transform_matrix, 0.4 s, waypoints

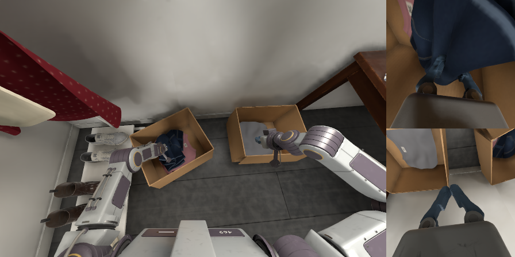R 378 -295 495, 33 8 -94, -26 97 0, 0. L 413 204 152, 29 -4 -96, -39 91 -15, 16. Base. Head 0 69. Camera 216 0 1045, 36 0 -93, 0 -100 0
right matrix: -0.907 -0.256 0.334 0.378 -0.242 0.967 0.084 -0.295 -0.344 -0.004 -0.939 0.495; gripper: 0.000
left matrix: -0.872 -0.394 0.289 0.413 -0.422 0.906 -0.037 0.204 -0.247 -0.154 -0.957 0.152; gripper: 0.016
base: 0.000 0.000 0.000
head: 0.001 1.200

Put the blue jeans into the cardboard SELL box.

right matrix: -0.907 -0.256 0.334 0.378 -0.242 0.967 0.084 -0.295 -0.344 -0.005 -0.939 0.495
left matrix: -0.872 -0.396 0.288 0.412 -0.424 0.905 -0.036 0.201 -0.247 -0.153 -0.957 0.198; gripper: 0.054
head: 0.002 1.200
